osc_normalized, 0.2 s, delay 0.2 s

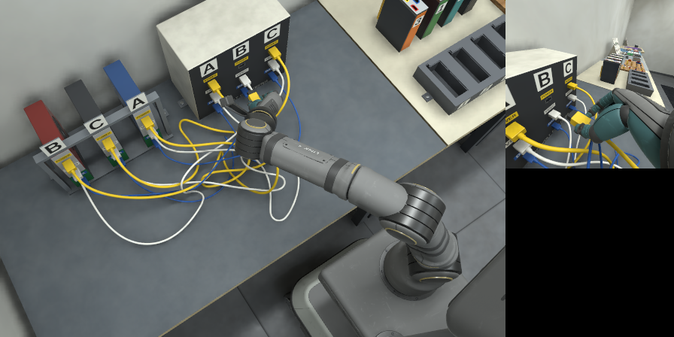R 549 128 181, 61 5 -79, 7 -100 0, 6, tips 17 27 105, 13 53 105, 6 38 52. Base. Camera 86 436 1127, 32 -21 -92, -54 -84 0

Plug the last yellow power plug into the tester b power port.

[0.125, -0.064, -0.062, -0.008, 0.013, -0.050, 1.00, 0.000, 0.000, 0.000, 0.000, 0.000, 0.000, 0.000, 0.000, 0.000, 0.000, 0.000, 0.000]
